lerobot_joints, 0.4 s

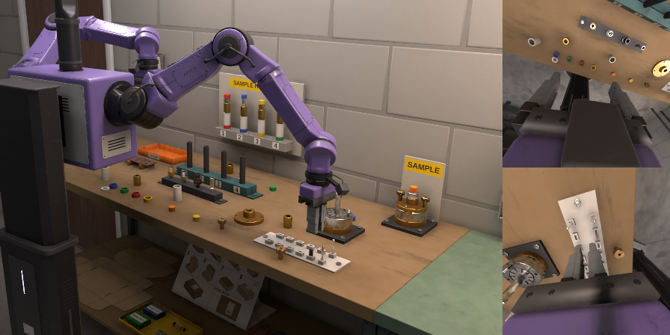R joints 154 44 -62 92 20 -45 -143, 226 -692 88, 1 0 -100, -98 22 -1, 14. L joints 129 21 78 110 95 98 -127, 359 -4 307, 0 0 -100, 0 -100 0, 94. Torso joints 779. Base. Camera -957 -1215 646, 81 50 -30, 53 -85 2
{"right_j1.pos": 153.9, "right_j2.pos": 44.2, "right_j3.pos": -61.6, "right_j4.pos": 91.7, "right_j5.pos": 20.5, "right_j6.pos": -45.2, "right_j7.pos": -142.5, "right_grip.pos": 15, "left_j1.pos": 128.8, "left_j2.pos": 21.2, "left_j3.pos": 78.4, "left_j4.pos": 110.2, "left_j5.pos": 95.1, "left_j6.pos": 98.4, "left_j7.pos": -127.4, "left_grip.pos": 100, "t1.pos": 779.2, "forward.pos": 0.0, "left.pos": 0.0, "turn_left.pos": 0.0}

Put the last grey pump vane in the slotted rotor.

{"right_j1.pos": 153.3, "right_j2.pos": 51.5, "right_j3.pos": -61.8, "right_j4.pos": 90.1, "right_j5.pos": 16.7, "right_j6.pos": -39.6, "right_j7.pos": -149.1, "right_grip.pos": 15, "left_j1.pos": 128.8, "left_j2.pos": 21.3, "left_j3.pos": 78.4, "left_j4.pos": 110.3, "left_j5.pos": 95.1, "left_j6.pos": 98.4, "left_j7.pos": -127.4, "left_grip.pos": 100, "t1.pos": 779.2, "forward.pos": 0.1, "left.pos": 0.0, "turn_left.pos": 0.0}
